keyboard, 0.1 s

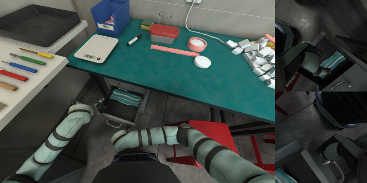R -46 656 104, 5 56 83, -4 83 -56, 0, tips 12 40 102, 18 43 106, 3 41 105. L -200 531 218, 27 42 87, 13 -91 40, 47, tips 13 -10 105, 18 -69 105, 4 -69 105. Base. Head -3 34. Camera 1096, 2 87 50, 100 -2 0

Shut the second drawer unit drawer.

R> w1 thumb 1 2 -1 index 0 -2 -1 L> x1
